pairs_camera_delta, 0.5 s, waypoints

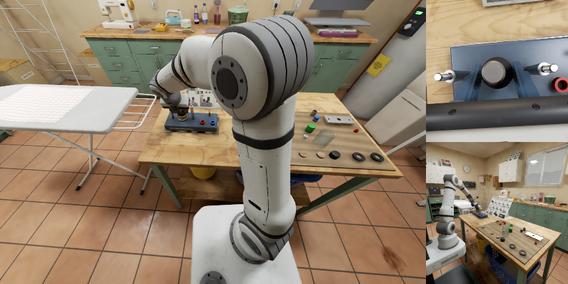R -152 -152 682, 4 16 99, 100 5 -5, 43. Base. Camera 527, 0 -63 -77

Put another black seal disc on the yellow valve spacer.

position x=+0 y=+2 z=+3 rotation rx=+0.1 ry=-0.2 rz=+0.1 grip=+11
